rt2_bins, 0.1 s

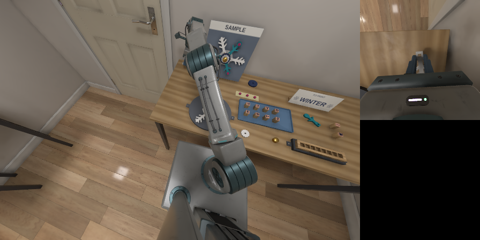R 695 307 855, 1 20 -98, 100 -1 0, 17. Base. Head 14 63. Camera -15 166 1407, 44 11 -89, 25 -97 0

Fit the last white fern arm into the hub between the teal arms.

0 115 117 131 128 128 127 255 128 128 128 128 128
